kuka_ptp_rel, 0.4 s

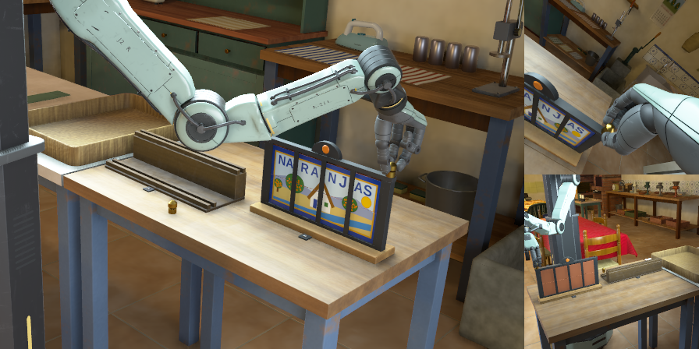R joints 58 37 79 28 -87 -40, 531 -516 221, 5 0 -100, 98 -21 5, 16, tips 20 37 148, 32 71 150, 8 73 149, -14 52 67. Torso joints 712. Base. Camera -867 -949 718, 83 44 -35, 49 -87 7

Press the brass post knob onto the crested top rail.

GRIP(39.0)
SET_thumb({thumb_x -0.1, thumb_y -9.6, thumb_z 0.9})
SET_index({index_x -0.4, index_y 14.1, index_z -0.9})
SET_middle({middle_x 0.0, middle_y 11.3, middle_z 0.1})
SET_ring({ring_x 0.0, ring_y -1.2, ring_z 6.5})
